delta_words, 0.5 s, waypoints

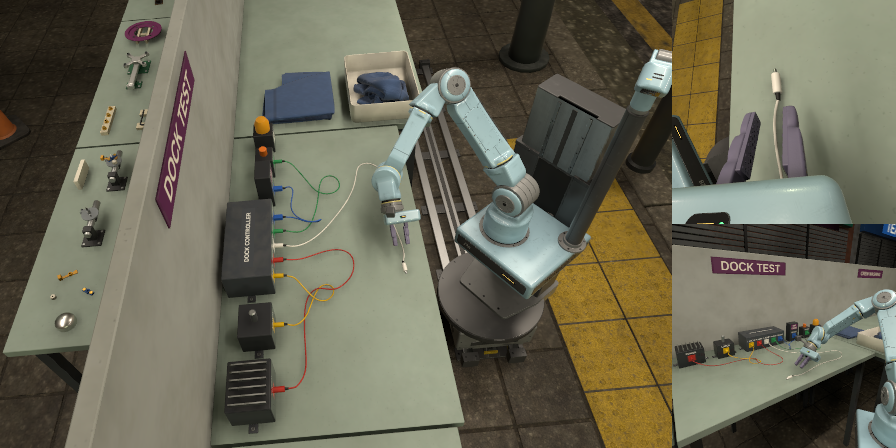R 124 1241 942, 12 59 -80, -99 0 -14, 25. Base. Camera 1297, -4 77 63, 100 5 0

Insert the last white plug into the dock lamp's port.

R right 12 down 41 near 30 tipaway 0 close 1 B500500500
